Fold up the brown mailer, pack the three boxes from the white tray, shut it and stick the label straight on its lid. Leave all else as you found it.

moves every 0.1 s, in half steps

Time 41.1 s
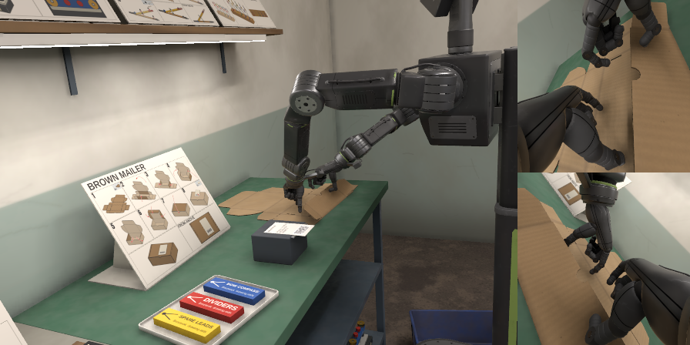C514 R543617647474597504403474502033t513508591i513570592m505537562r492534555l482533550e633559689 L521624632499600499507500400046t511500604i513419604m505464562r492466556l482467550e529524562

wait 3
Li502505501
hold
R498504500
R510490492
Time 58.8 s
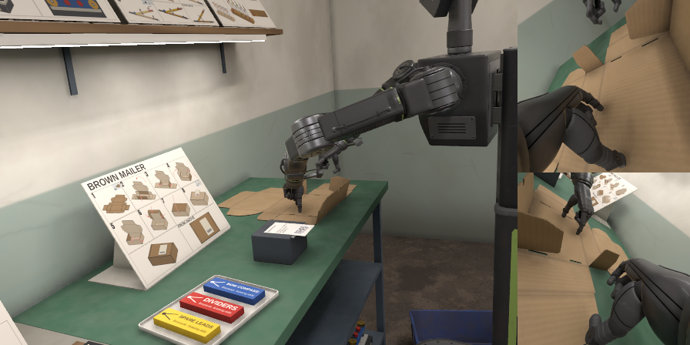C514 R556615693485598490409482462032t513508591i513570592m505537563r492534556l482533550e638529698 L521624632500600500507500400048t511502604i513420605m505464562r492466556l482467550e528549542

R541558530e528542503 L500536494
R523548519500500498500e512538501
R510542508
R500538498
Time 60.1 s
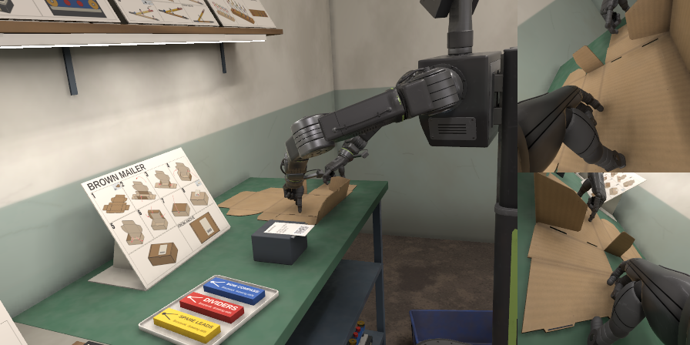C514 R561626693486599491409484462034t510507591i513570592m505537563r492534556l482533550e640538698 L521624632499600501507501400048t511502604i512420605m505464562r492466556l482467550e527550542

Rt503503499 Li501512501
R490502494t504503499
R488498491t505504499
R488492489 Li502511500
R487488487
R487486485t506505498
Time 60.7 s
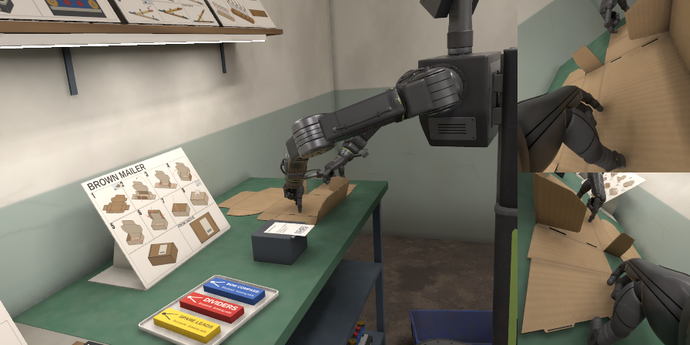C514 R561625693486599490409484462034t510507592i513570592m505537563r492534556l482533550e640537698 L521624633499600500507500400048t510503604i512420604m505464562r492466556l482467550e527550542

R485484483 Lt503489501
R485480481t507506497 Li502510501
R483478479t508507497
R483472477 Li503509502
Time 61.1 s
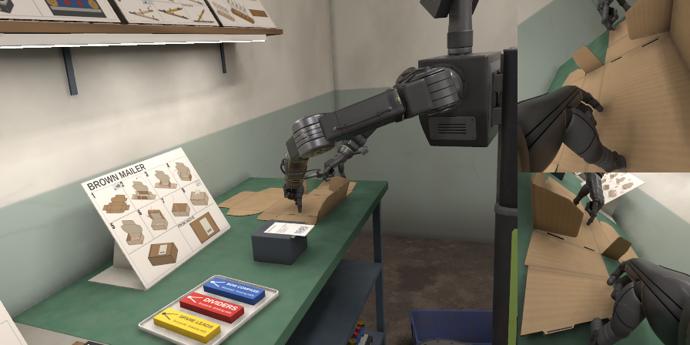C514 R560622693486599491409484462035t509506592i513570592m505537563r492534556l482533550e640534698 L521624633499600501507501400049t510504604i512422604m505464562r492466556l482467550e527550542

R481470473t509508496 Lt503487501i503508502
R479470471
R477470469t510509495 Li503507502
R487476485
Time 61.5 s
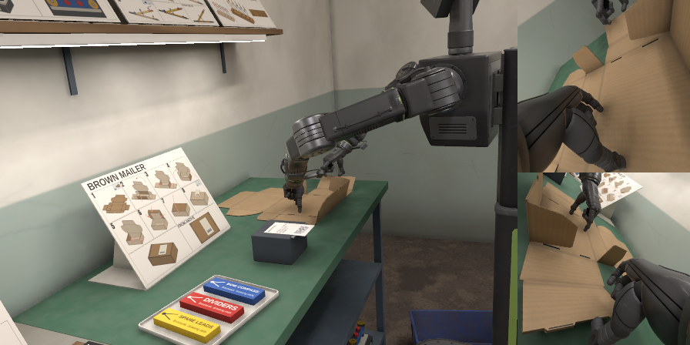C514 R559616691486599491409484462033t510508591i513570592m505537563r492534556l482533550e639529698 L521624633499600501507501400048t510504603i512421605m505464562r492466556l482467550e527550542

R498486506t510508496 Li504506502
R511522531e524532503 Lt504488501
R520558547t505500498 Li503507501e508520502
R520574541t503498499 Li502507501
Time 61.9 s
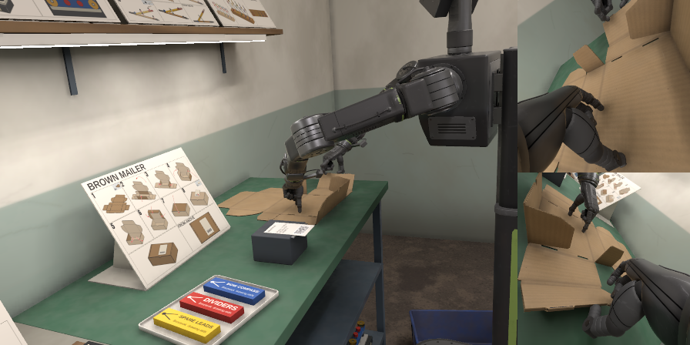C514 R560617693486599490409484462025t519516589i513570592m505537563r492534556l482533550e641531699 L521624632500600501507501400048t512502604i514420605m505464562r492466556l482467550e528549542

R511570523t502496500
R496550498t500495500
R485530479t498494500
R480514467t498494500 Li501506500
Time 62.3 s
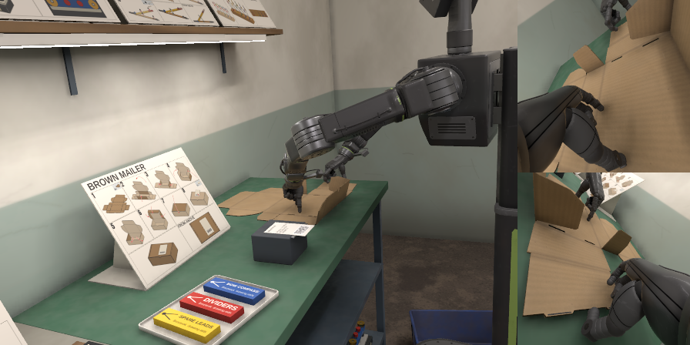C514 R561626695486599490409483462029t518512590i513570592m505537563r492534556l482533550e641538698 L521624632500600501507501400048t511502604i513420605m505464562r492466556l482467550e528550542

R476504461t497496499
R478492463t498498499
R480480467 Lt503488501i502504501
R477452469t504503498
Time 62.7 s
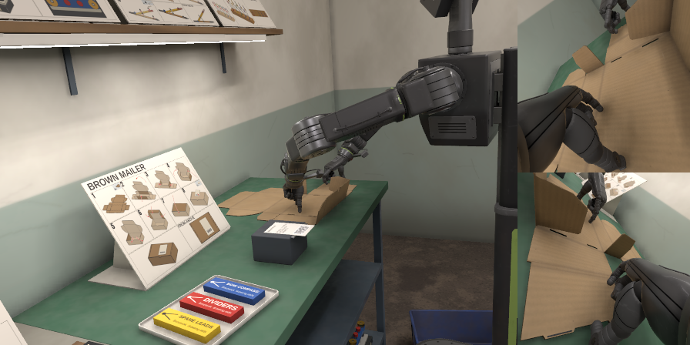C514 R560625692486599491409484462038t508503592i513570592m505537563r492534556l482533550e640537698 L521624633499600501507501400049t510504603i512421604m505464562r492466556l482467550e528550542

R474420465t507506498
R468402452t509509497 Li503503501
R461398438t510510497
R455408428t509510497 Li503502502
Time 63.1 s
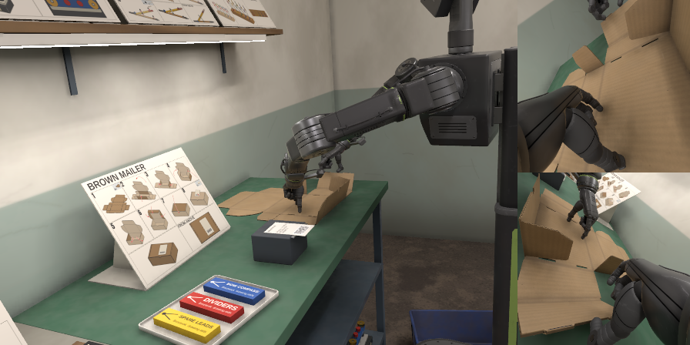C514 R556610685486599491409484462032t513509591i513570592m505537563r492534556l482533550e638524698 L521624632499600500507500400048t510503604i512420604m505464562r492466556l482467550e528550542

R453420428t503503498
R452430420t498498500 Li502503501
R448442411t496496501
R457462428 Li501503500
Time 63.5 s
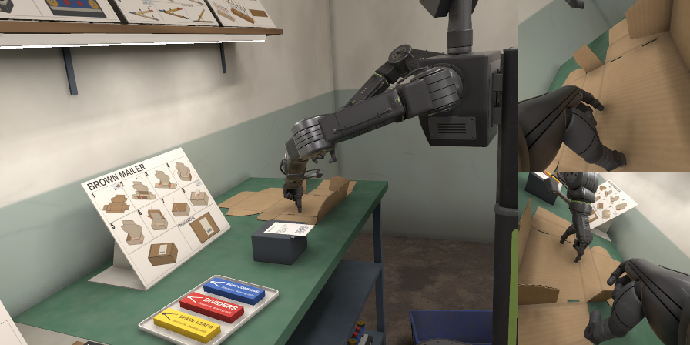C514 R550599674486599490409483462029t515512590i513570592m505537563r492534556l482533550e631513694 L521624632500600501507501400048t511502604i513419605m505464562r492466556l482467550e528550542

R472480455t498498501
hold
Lt502489501i501503501
hold
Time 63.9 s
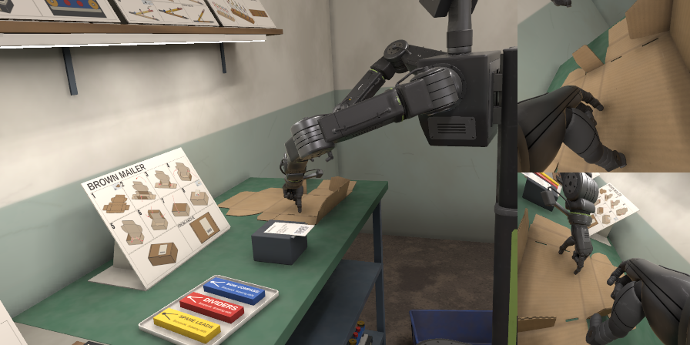C514 R546595666486599490409483462032t513509591i513570592m505537563r492534556l482533550e627509692 L521624632500600500507500400048t511502604i513420605m505464562r492466556l482467550e528550542

Li501503501
Lt502489501
hold
R498502506
R496504506 Li501502501
hold
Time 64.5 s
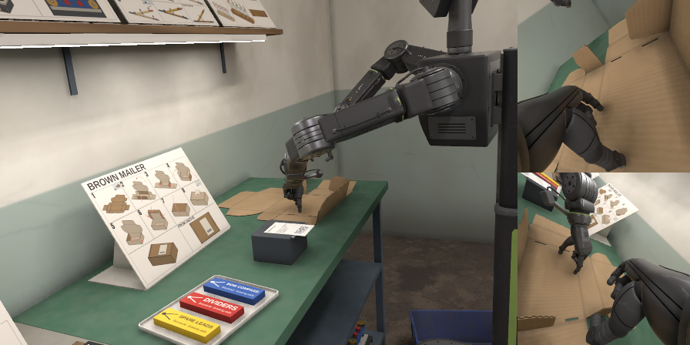C514 R545595667486599490409483462032t512509591i513570592m505537563r492534556l482533550e628509692 L521624632500600500507501400048t511502604i513420605m505464562r492466556l482467550e528550542

hold
R498502502
hold
Li501501500
R500506508 Lt502489501
R505512518
R514522535 L502538494
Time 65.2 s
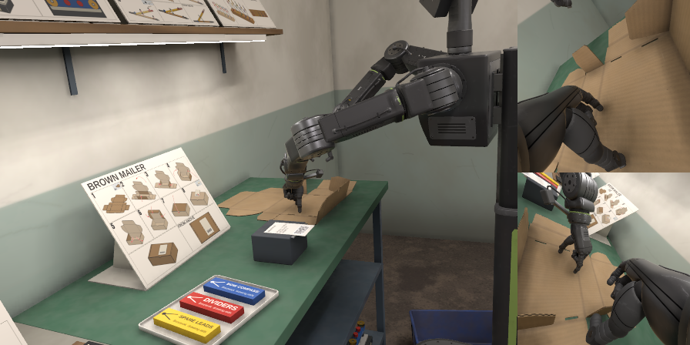C514 R546596668486599490409483462032t512509591i513570592m505537563r492534556l482533550e628510692 L521624632500600500507500400048t511502604i513420605m505464562r492466556l482467550e528550542

R527534557
R538548576
R548556592
R551564599
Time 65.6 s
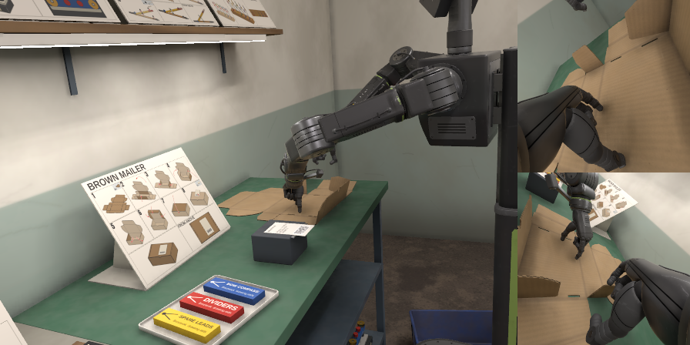C514 R550601676486598490409483462032t512509591i513570592m505537563r492534556l482533550e635517696 L521624632500600500507500400048t510502604i512419605m505464562r492466556l482467550e528550542

R553566601
R548572592e547574514 Le506518502
R540578576e536576508
R529582555e520574501
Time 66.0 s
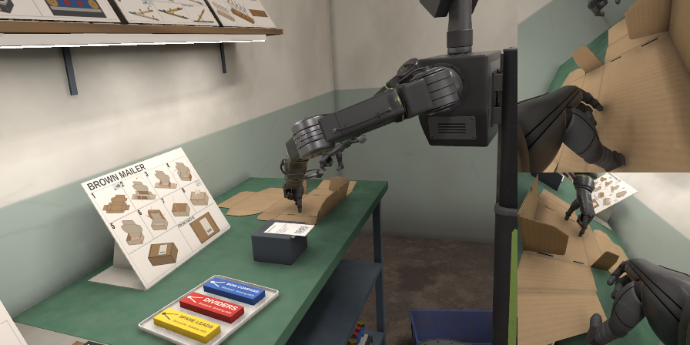C514 R560613693486598490409483462032t513509591i513570592m505537563r492534556l482533550e642528699 L521624632500600500507500400048t510502604i512419604m505464562r492466556l482467550e528550542

R516572535e506560496
R505560516e494550496 Li502501501
R498550504
R494540496
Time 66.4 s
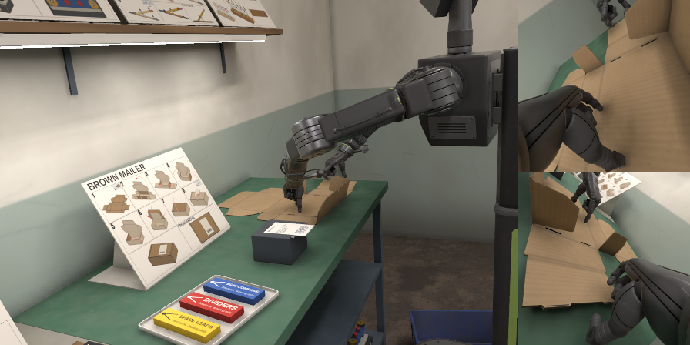C514 R562623697486598490409483462032t513509591i513570592m505537563r492534556l482533550e642538698 L521624632500600500507500400048t510502604i512419605m505464562r492466556l482467550e528550542

R488528489
R487516483
R485508479
R487506481
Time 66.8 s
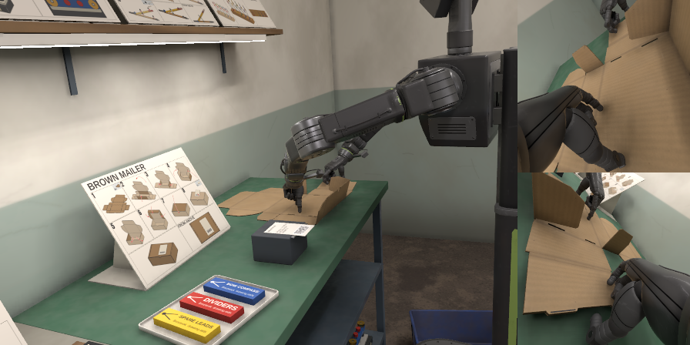C514 R561626695486599490409483462032t512509591i513570592m505537563r492534556l482533550e641540698 L521624632500600500507500400048t510502604i512419605m505464562r492466556l482467550e528550542

Li502500500
hold
Rt501499500 Lt503490501
R496504500
hold
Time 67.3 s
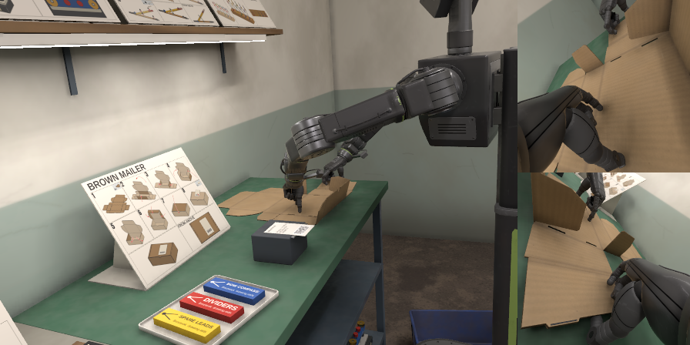C514 R560626693486599490409483462032t512509591i513570592m505537563r492534556l482533550e640540697 L521624632500600500507500400048t510502604i512419604m505464562r492466556l482467550e528550542

hold
R494502498t502499500
R492498494
R492494492
R492490492
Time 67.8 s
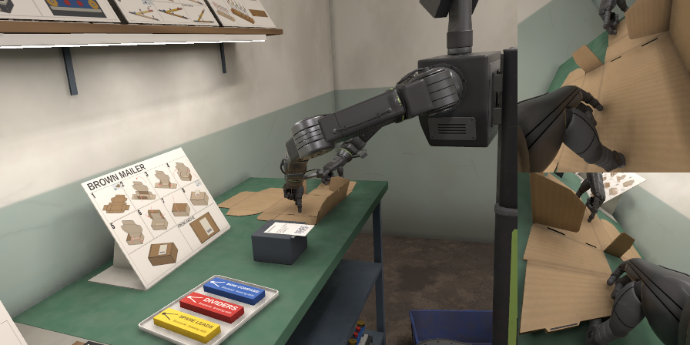C514 R559626692486599490409483462033t514508591i513570592m505537563r492534556l482533550e640539697 L521624632500600500507500400048t511502604i512419604m505464562r492466556l482467550e528550542

R492486492t499501500 Lt503490501
R492484494
R492482494 Lt504490501
R492480494
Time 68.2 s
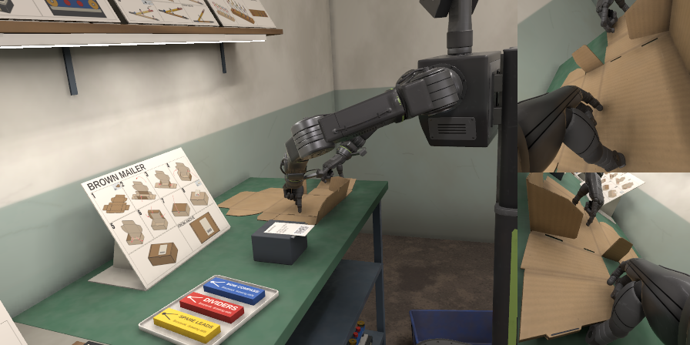C514 R559624691486599490409483462032t513509591i513570592m505537563r492534556l482533550e640537698 L521624632500600500507500400048t511502604i512419604m505464562r492466556l482467550e528550542

R490476492
R491474488
R489472485 Li502501501
R489470485
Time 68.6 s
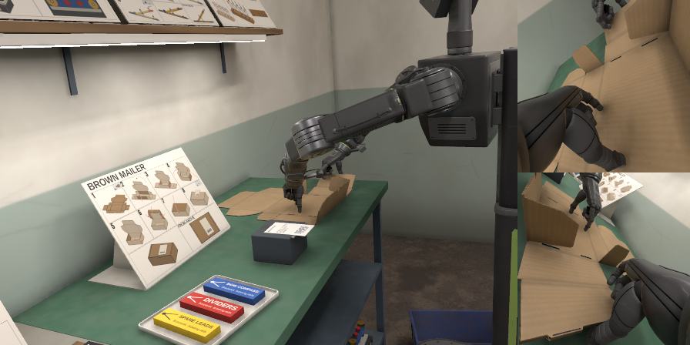C514 R558619689486599490409483462032t512509591i513570592m505537563r492534556l482533550e640533698 L521624632500600500507500400048t511502604i513419604m505464562r492466556l482467550e528550542

R496472502
R511478525 L502538494
R522510545
R527548555
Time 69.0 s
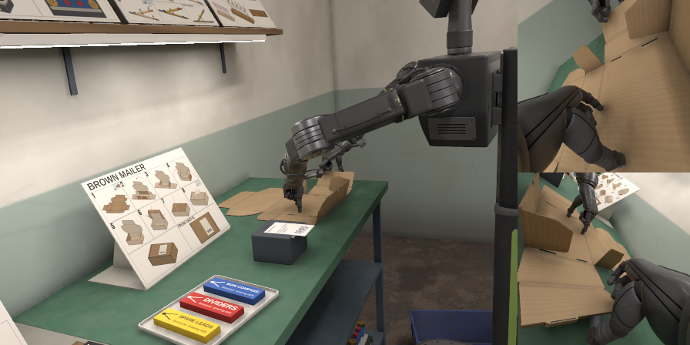C514 R559615691486599490409483462032t512509591i513570592m505537563r492534556l482533550e641530699 L521624632500600500507500400048t511501604i513419605m505464562r492466556l482467550e528550542

R520570543t501500500
R511568523 Li502501501
R496548500
R487528481
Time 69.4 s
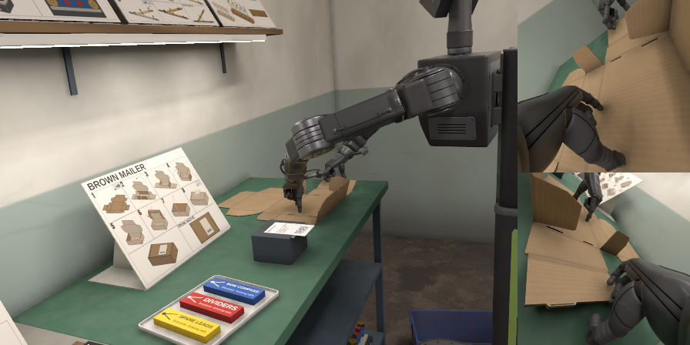C514 R562624696486598490409483462032t513509591i513570592m505537563r492534556l482533550e642539698 L521624632500600500507500400047t511501604i513419605m505464562r492466556l482467550e528550542

R479514469t499500500
R478504465 Li502501500
R479492471
R485478479
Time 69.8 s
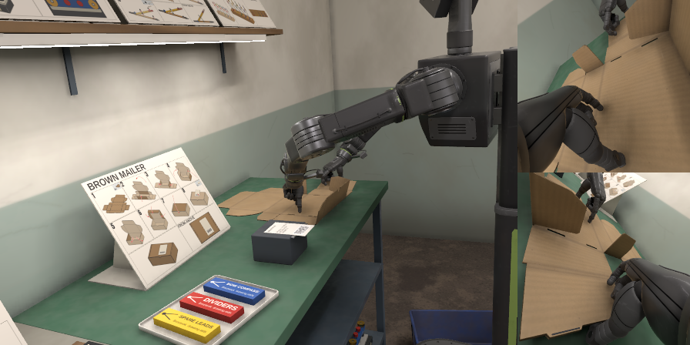C514 R559626691486599490409483462032t512509591i513570592m505537563r492534556l482533550e639539697 L521624632500600500507500400047t511501604i513419605m505464562r492466556l482467550e528550542

R487452483
R485422477t501500500
R478404465
R470396453
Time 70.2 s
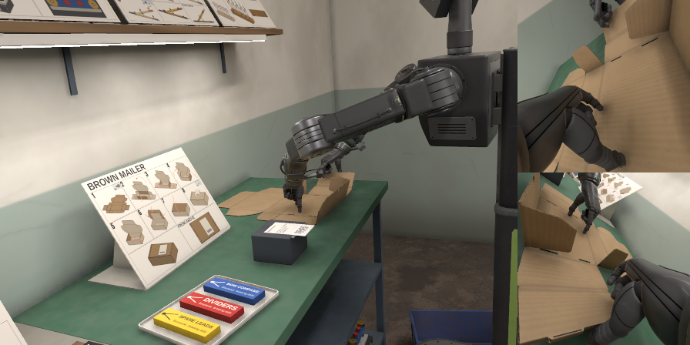C514 R557615687486598490409483462033t512508591i513570592m505537563r492534556l482533550e639530698 L521624632500600500507500400048t511501604i513419605m505464562r492466556l482467550e528550542

R463404440
R459414432
R452430418t501501499
R446442409
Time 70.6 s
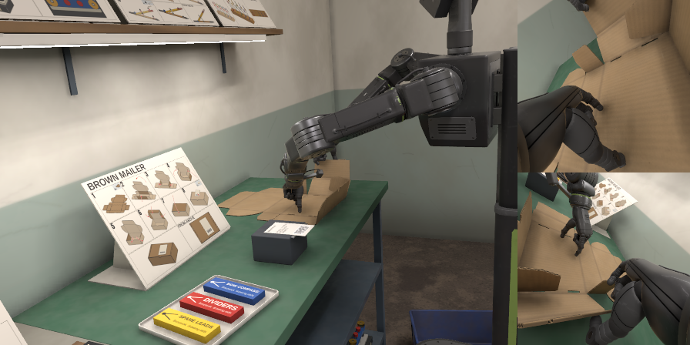C514 R550601676486598490409483462033t513508591i513570592m505537563r492534556l482533550e634516696 L521624632500600500507500400048t511501604i513419605m505464562r492466556l482467550e528550542

R455462426
R472480455
hold
hold
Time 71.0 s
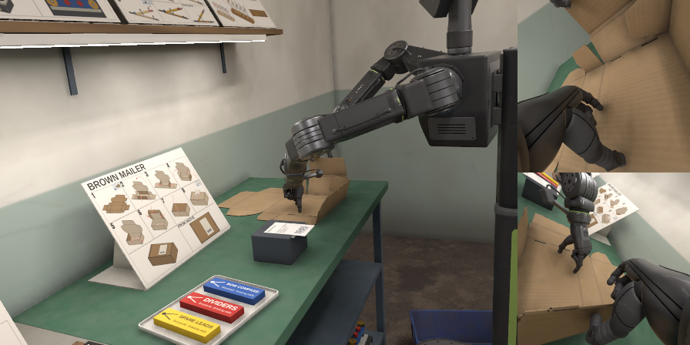C514 R545596667486599490409484462032t513509591i513570592m505537563r492534556l482533550e628510692 L521624632500600500507500400048t511501604i513419605m505464562r492466556l482467550e528550542

hold
hold
hold
hold
Rt500499500e504508504 Li501501501
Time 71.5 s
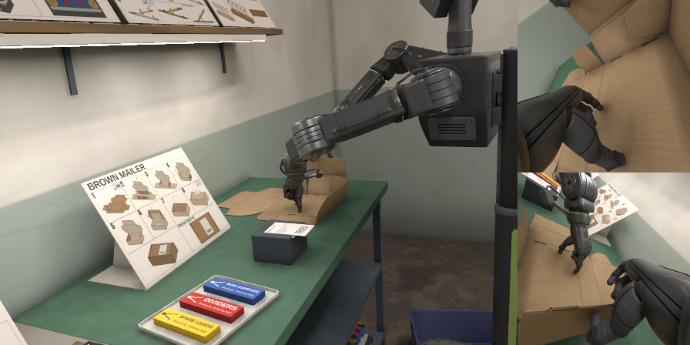C514 R545595667486599490409483462032t513509591i513570592m505537563r492534556l482533550e627510692 L521624632500600500507500400048t511501604i513419605m505464562r492466556l482467550e528550542

Re510514508
R496502502e512520511
Re514522511
Re517528513 Li501501500
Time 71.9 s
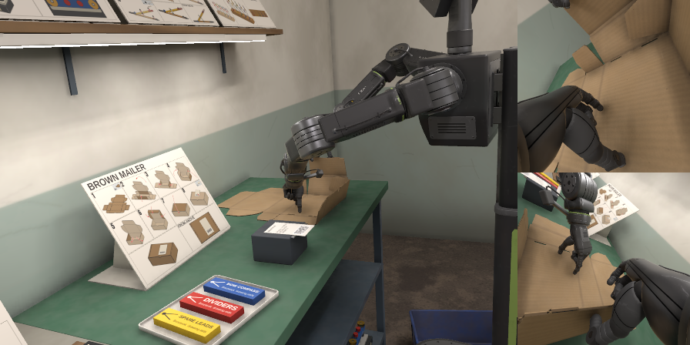C514 R545595667486599490409483462033t513508591i513570592m505537563r492534556l482533550e629512693 L521624632500600500507500400047t511501604i512419605m505464562r492466556l482467550e528550542

Re517532513
Re523538515
Re525544515 Li501502500
Rt501501500e533560518
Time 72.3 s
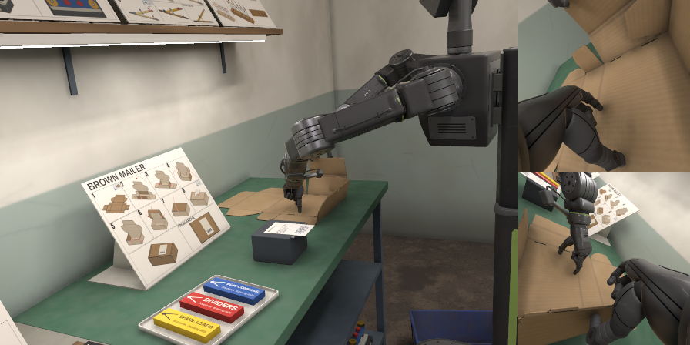C514 R545595667486599490409483462033t513508591i513570592m505537563r492534556l482533550e633518695 L521624632500600500507500400048t511501604i512419604m505464562r492466556l482467550e528550542

R498502502500500500500e535574518
Re537580514 Le506516500
hold
Re514538503
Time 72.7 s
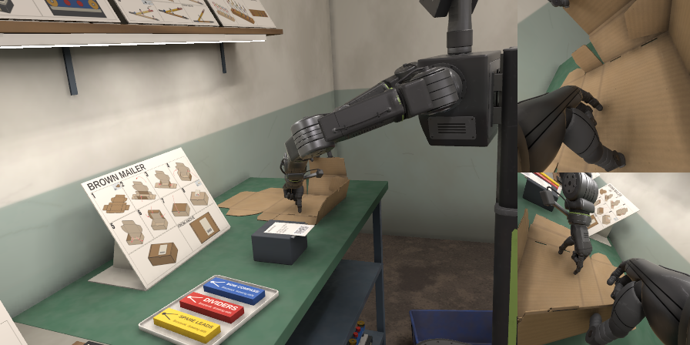C514 R545595667486599490409484462032t513509591i513570592m505537563r492534556l482533550e638529698 L521624632500600500506500400048t511502604i512419604m505464562r492466556l482467550e528550542

Li502502501
hold
hold
hold
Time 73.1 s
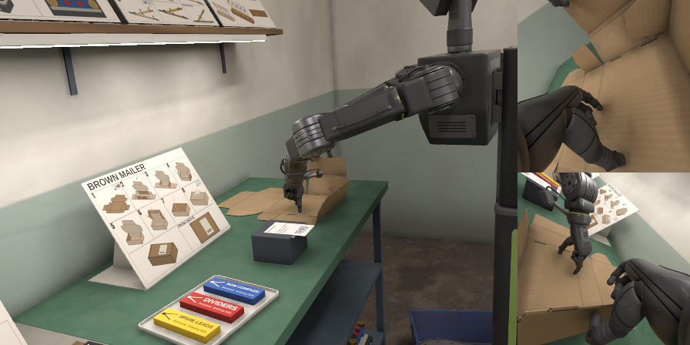C514 R545595667486599490409483462032t513509591i513570592m505537563r492534556l482533550e639531698 L521624632500600500507500400048t511501604i512419604m505464562r492466556l482467550e528549542

R518522539t500500501 Lt505490501
R538540576
R550558594t499500500
R548566592 Li502503502
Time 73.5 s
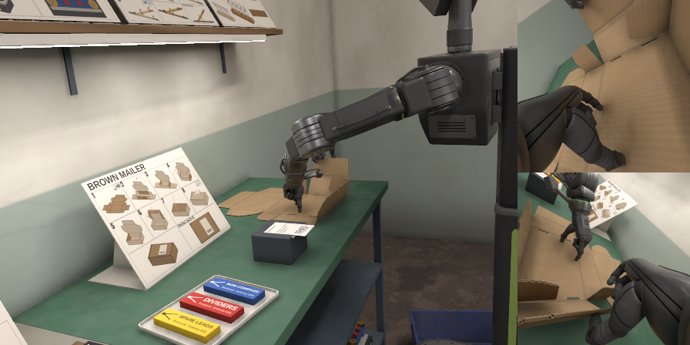C514 R551601677486599490409483462032t513509592i513570592m505537563r492534555l482533550e645535699 L521624632500600500507500400048t511501604i513419604m505464562r492466556l482467550e528549542

R546560588
R544544584502500498500t500497502i500503503
R535502556506498492500t500493508i500508510
R523462519511494484500t500490512i500508512
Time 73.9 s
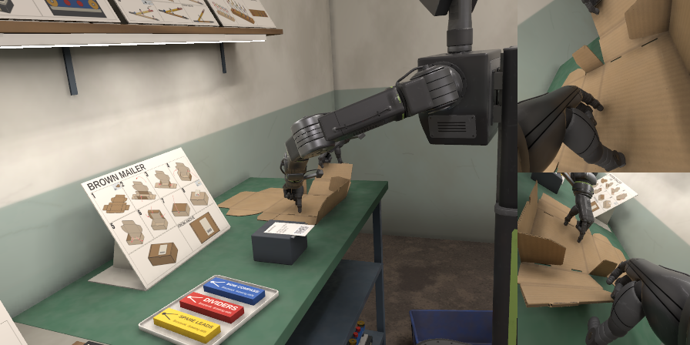C514 R558606689488599491409486461039t512505596i512576598m505537563r492534556l482533550e651541699 L521624632500600501507501400047t511501604i513419605m505464562r492466556l482467550e528549542

R513432489517492479500t502493510 Li502502500
R507424476517492477500t500496505i500503504
R505444482513494483500
Rt499499500
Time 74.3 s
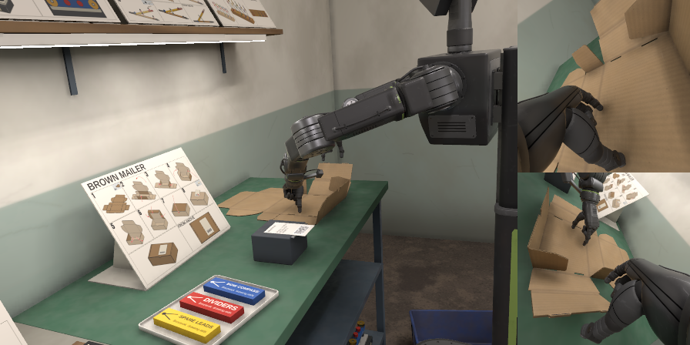C514 R560595686499600500410499457048t513499604i512581605m505537563r492534556l482533550e651532700 L521624632500600500507500400047t511501604i513419605m505464562r492466556l482467550e528549542

R498490498t500499500
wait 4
Li502503501
R496502500
hold
hold
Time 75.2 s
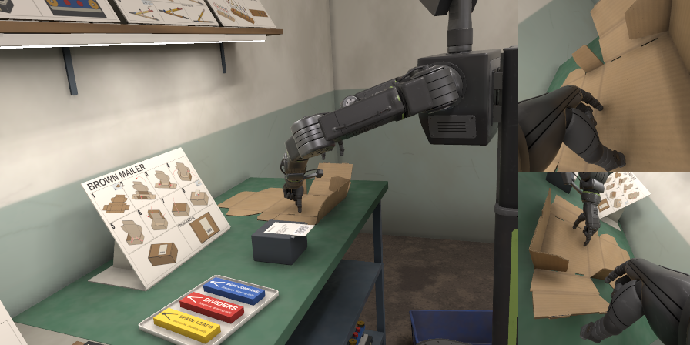C514 R560594686500600500410500456048t513498604i512581605m505537563r492534556l482533550e651531700 L521624632500600500507500400047t511501604i513419605m505464562r492466556l482467550e528549542

R496502500
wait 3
R496502500
R490498494498498504500
R481492481494494510500
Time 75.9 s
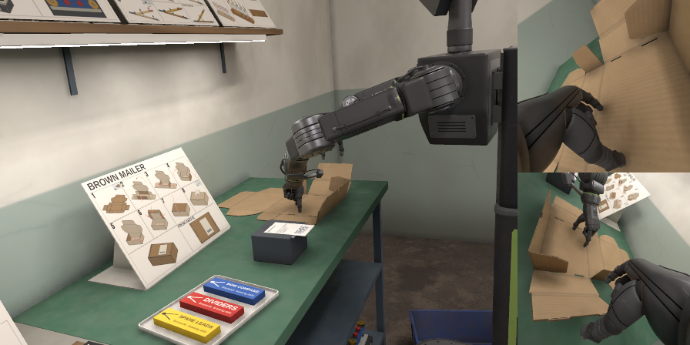C514 R560594685499600500410498456048t513498604i512581605m505537563r492534556l482533550e651531700 L521624632500600500507500400047t511501604i513419605m505464562r492466556l482467550e528549542

R468482464487488519500e490502500
R452472450483484529500e486500499
R437458437478484539500e480506497
R425444432476488549500e480508497
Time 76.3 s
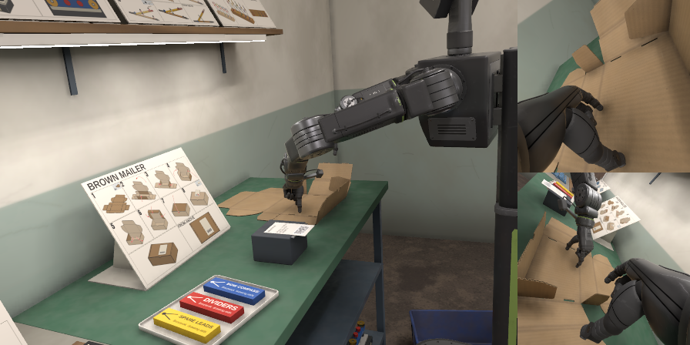C514 R552588676482598489416479450048t513498604i512581605m505537563r492534556l482533550e648531700 L521624632500600500507500400047t511501604i513419605m505464562r492466556l482467550e528550542

R417434436475494557500e474514495 Li501504500
R409428444477502561500e474514495
R406428459481514559500e468520492
R405436477485528553500e470520493
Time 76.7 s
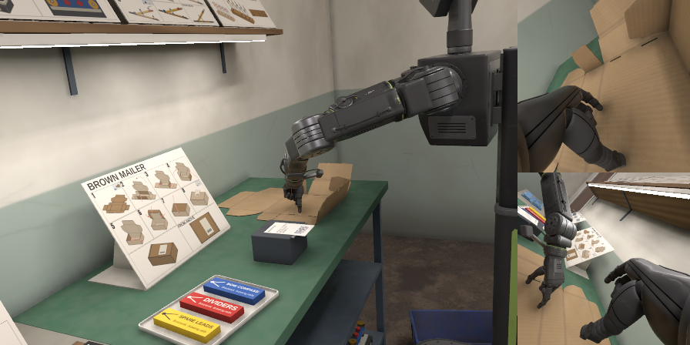C514 R536576666452585478428448455048t513498604i512581605m505537563r492534556l482533550e644532699 L521624632500600500506500400048t511502604i512419604m505464562r492466556l482467550e528550542

R410450496492538542500e466524490
R423476510499546526500e468524490
R439506519504548506500e467526488 Li502504502
R457536518509546486500e465530486
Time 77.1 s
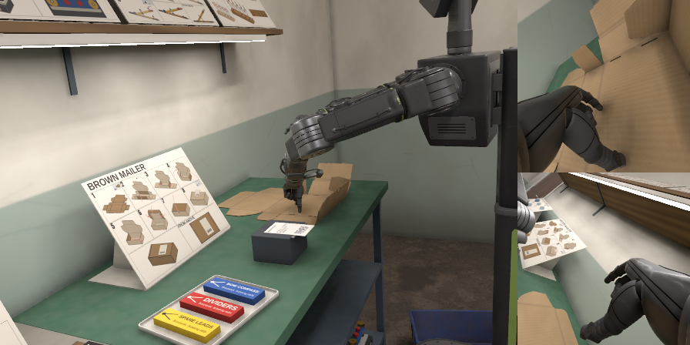C514 R524571668436577491427437473048t513498604i512581605m505537563r492534556l482533550e638535697 L521624632500600500506500400048t511502604i512419604m505464562r492466556l482467550e528550542

R480564507512538467500e467526486
R502584490514524451500e471526487
R523594471513508441500e473524487 Li501504501
R540592454511494434500e475522487
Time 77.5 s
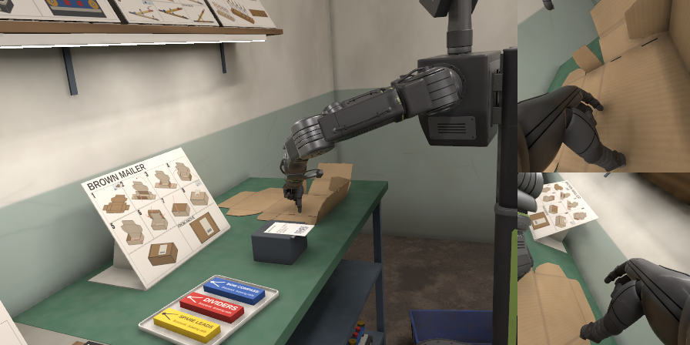C514 R525584667458591504411459480048t513498604i512581605m505537563r492534556l482533550e633540695 L521624632500600500506500400048t511502604i513419605m505464562r492466556l482467550e528550542

R553584442507480436500e475518487
R557568435503472440500e479512489
R557554435498468448500e481514489
R551540440496468458500e482508491
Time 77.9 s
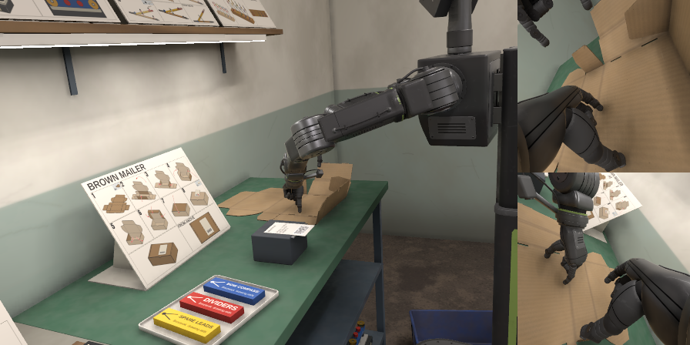C514 R535596656488599503406490467048t513498604i512581605m505537563r492534556l482533550e629543693 L521624632500600500506500400048t511502604i512419605m505464562r492466556l482467550e528550542

R540526454496472468500e488508493
R527516469497480480500
R515508485497490488500
R504506494498496494500
